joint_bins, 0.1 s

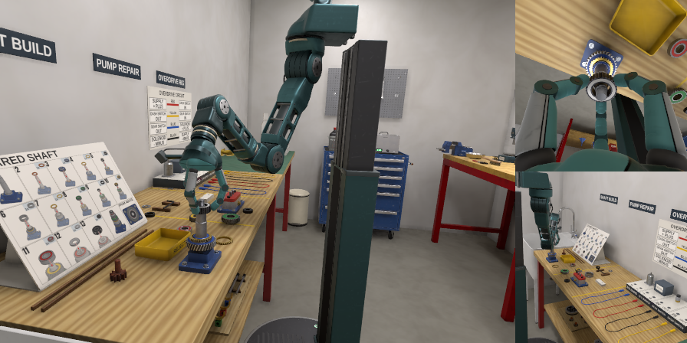R joints -50 25 105 16 -93 161, 353 376 152, 0 0 -100, -24 -97 0, 41, tips 0 -28 152, 25 15 152, -25 15 152. Torso joints 748. Base. Camera 209 1095 381, 1 -98 -19, -100 -2 4

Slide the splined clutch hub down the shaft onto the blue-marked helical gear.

128 125 126 128 133 127 46 128 128 128 128 128 128 128 128 128 128 128 128 128
